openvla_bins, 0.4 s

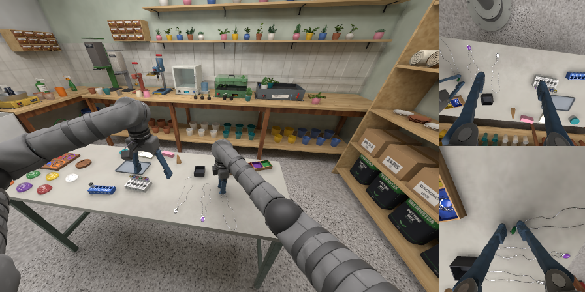R 13 221 763, 0 83 56, 20 55 -81, 25. L -265 105 587, 0 83 56, -98 -11 16, 124. Camera 626, 0 -83 -56

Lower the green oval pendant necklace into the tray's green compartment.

128 128 128 128 128 128 0 128 128 128 128 128 128 255
